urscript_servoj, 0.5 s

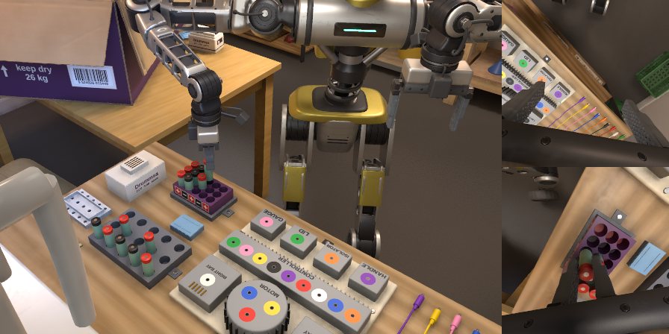R joints 29 93 -49 134 -102 74 -56, 273 -341 107, 0 1 -100, 98 18 0, 20. L joints 111 33 -89 105 111 -97 74, 392 99 322, 0 0 -100, 0 100 0, 110. Torso joints 419. Base. Camera 1165 -178 797, -79 -5 -62, -8 100 1
servoj([0.4988, 1.6240, -0.8482, 2.3419, -1.7795, 1.2850, -0.9852]) # right
rq_move(209) # right
servoj([1.9404, 0.5739, -1.5536, 1.8327, 1.9290, -1.6969, 1.2861]) # left
rq_move(0) # left
set_torso([0.419])
set_base([0.000, 0.000, 0.0000])

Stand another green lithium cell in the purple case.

servoj([0.4369, 1.5754, -0.9058, 2.2997, -1.8917, 1.2117, -0.9691]) # right
rq_move(223) # right
set_base([0.000, 0.000, 0.0003])
